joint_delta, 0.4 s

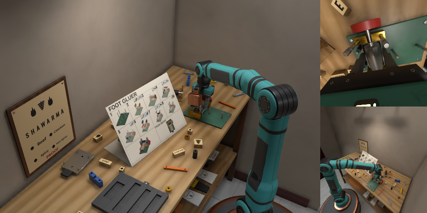R joints 37 -1 110 0 71 -127, 520 -342 50, 0 0 -100, -100 0 0, 49. Base. Camera -43 1081 1110, 41 -70 -58, -86 -51 2

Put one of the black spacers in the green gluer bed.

R498505424500571524488 B500500500
